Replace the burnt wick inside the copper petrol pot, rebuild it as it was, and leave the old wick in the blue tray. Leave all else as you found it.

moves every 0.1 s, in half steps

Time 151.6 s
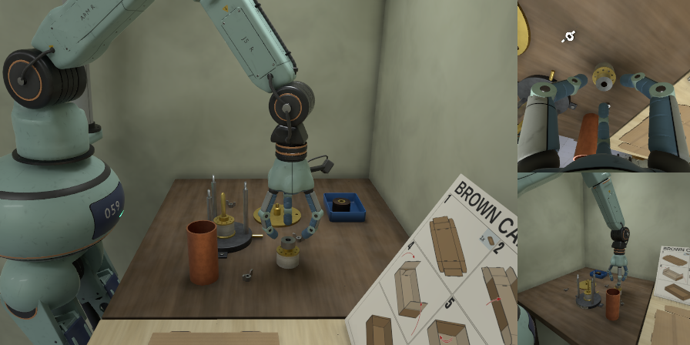C520 R513600431500600500500500400055t500464647i531518646m469518646e459472448

R498532498t500499500m499501500
R496562496
R498562498
R500546500
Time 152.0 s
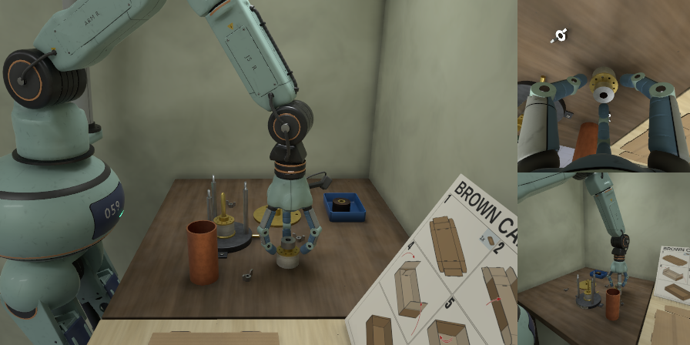C520 R513610430500600500500500400056t500464647i531518646m468518646e463478446

R500522500
R500506500
hold
hold
Rt500505500i497498501m504498500
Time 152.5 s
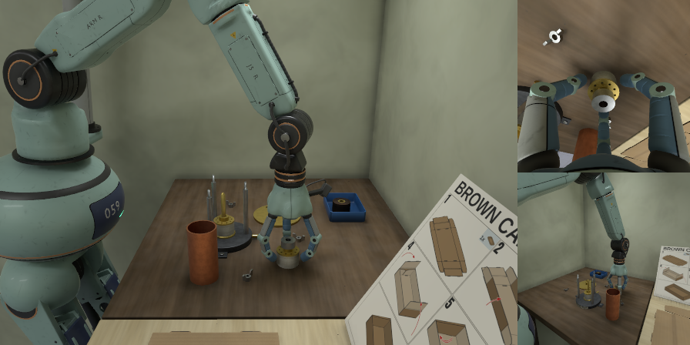C520 R513613430500600500500500400056t500464647i531518646m468518646e464480446

hold
Rt500505500i496498500m504498500
Rt500505500i495497500m504498500
Rt500505500i495497500m504498500
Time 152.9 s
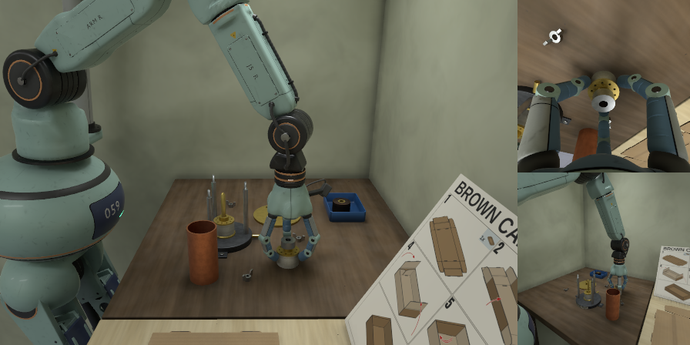C520 R513613430500600500500500400045t500470647i526515647m473516646e464480446

Rt500501500i496498500m504498500
Rt500501500i499499500m500499500
Rt500505498i494497497m505497498
Rt500510497i489494496m509494497
Rt500512496i487492494m512493495
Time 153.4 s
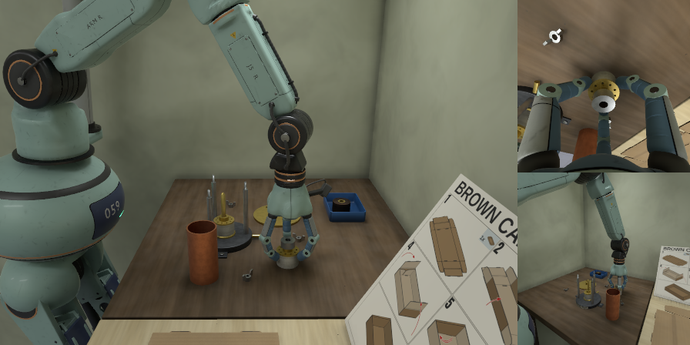C520 R513613430500600500500500400041t500472647i524514646m474515646e464480446

R500494500i488492495m512493495
R500486500
R498470500
R498450502
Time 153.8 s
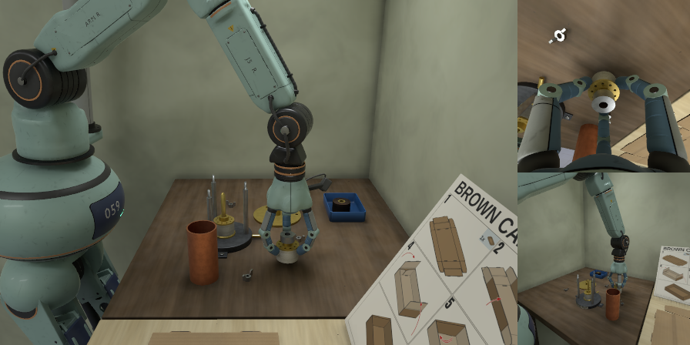C520 R513608430500600500500500400041t500472647i524514646m475515646e462478446

R498428502
R494412505
R487406509
R481404515
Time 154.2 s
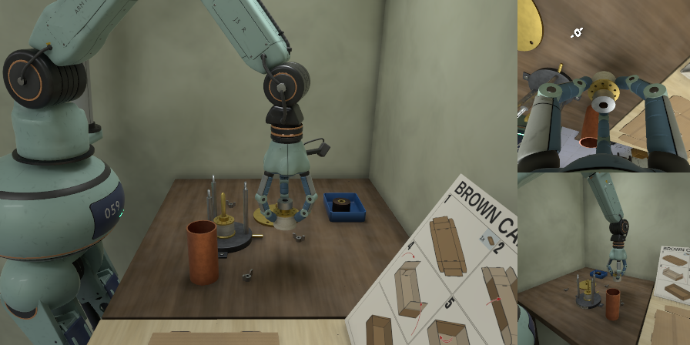C520 R511589432500600500500500400041t500472647i524514646m475515646e454466449

R468412522
R455420531
R443440540
R432462549
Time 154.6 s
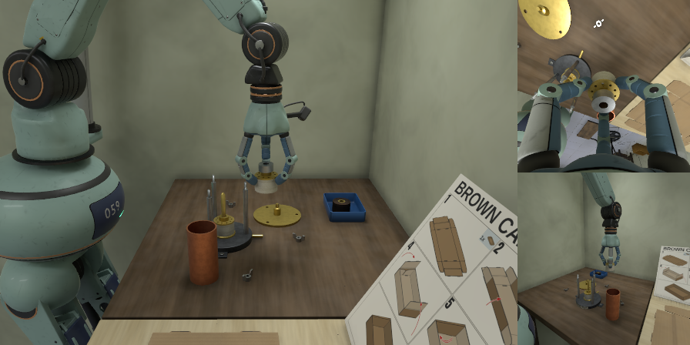C520 R500574440500600500500500400041t500472647i524514646m475515646e440453455

R423482554
R421494556
R426506552
R434516545
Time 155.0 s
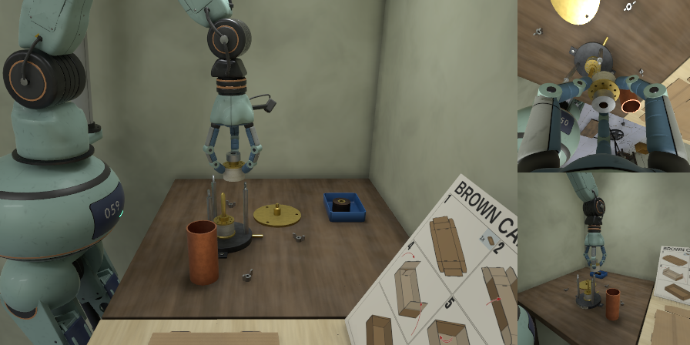C520 R483573452500600500500500400041t500472647i524514646m475515646e428445460

R453524534
R472530520
R489526507
R498512502
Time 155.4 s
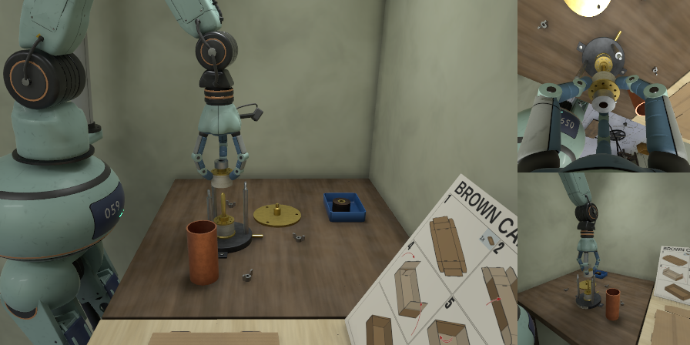C520 R478579455500600500500500400041t500472647i524514646m475515646e428445462

R500502500
hold
hold
hold
R500516500
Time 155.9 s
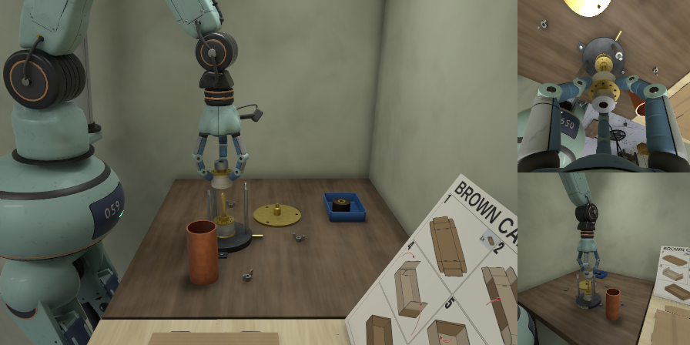C520 R478579455500600500500500400041t500472647i524514646m475515646e428445462

R502532502
R502538502
R502538500
R500538500
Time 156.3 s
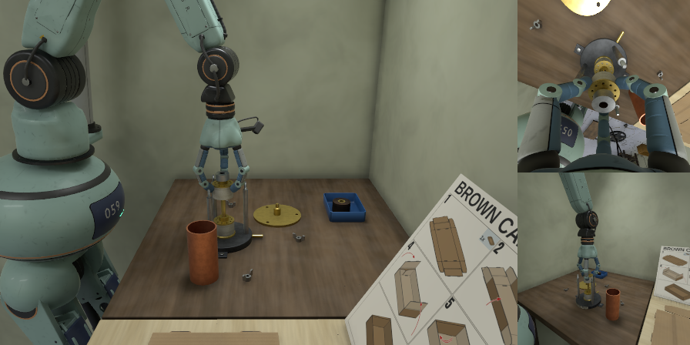C520 R479586456500600500500500400041t500472647i524514646m475515646e435449461

R498536500
R498538500
R500536500
R500530500
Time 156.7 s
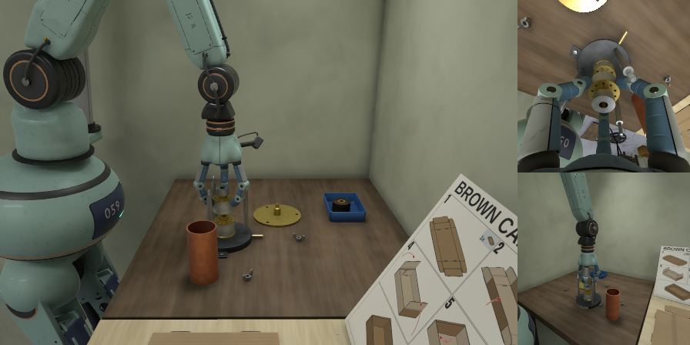C520 R478595456500600500500500400041t500472647i524514646m475515646e442454460

R500522500
R500510500
hold
hold
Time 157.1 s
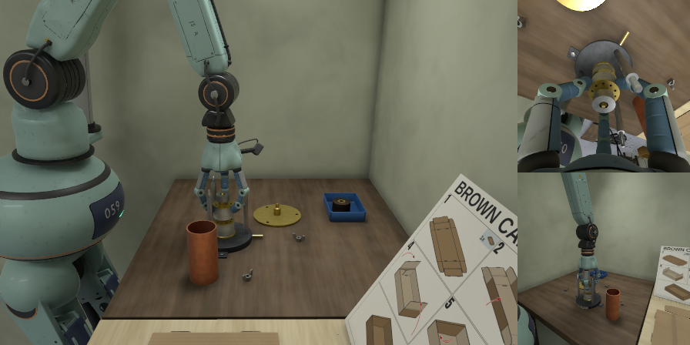C520 R478598456500600500500500400041t500472646i524514646m475515646e445455460

R500502500t500508497i492494497m509495497
Rt500503499i497498499m503498499
Rt500499500i501501500m499500500
Rt500497500i503502500m497501500
Rt500495500i504502500m496502500
Rt500491500i507504500m493504500
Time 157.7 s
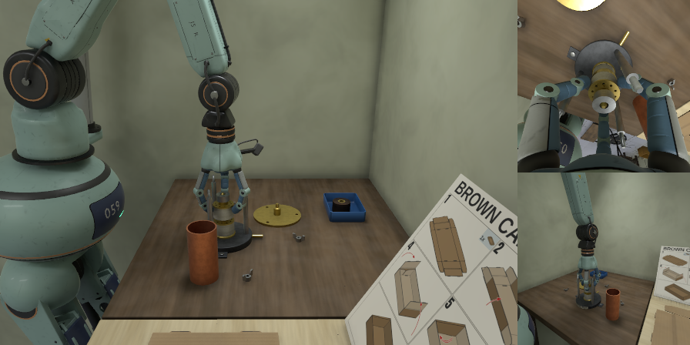C520 R478598456500600500500500400049t500468647i528516646m471517646e445456460

Rt500494500i505503500m496502500
hold
R500496500
R500480500
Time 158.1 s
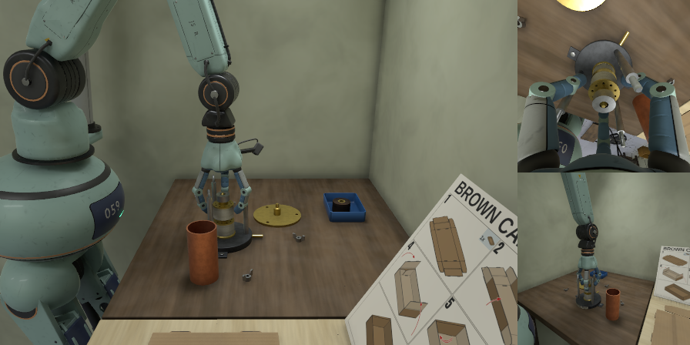C520 R478598456500600500500500400058t500463647i532519646m468518646e444455460

R500456500
R500424500
R498402496500502500500
R494412471500508500500
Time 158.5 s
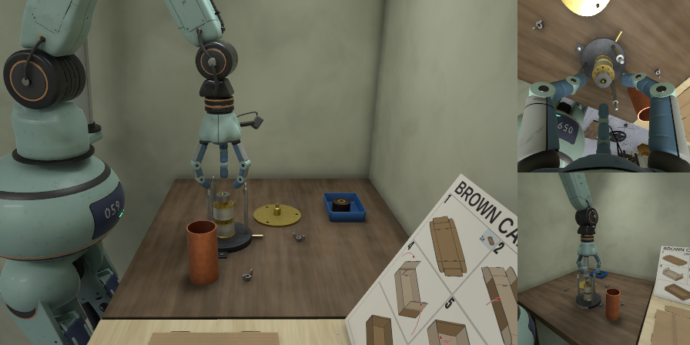C520 R478580455501600500498500400058t500463647i532519646m468518646e432447461

R491436441500516502500
R484466404500532502500
R480490376500546502500
R478514374500550502500
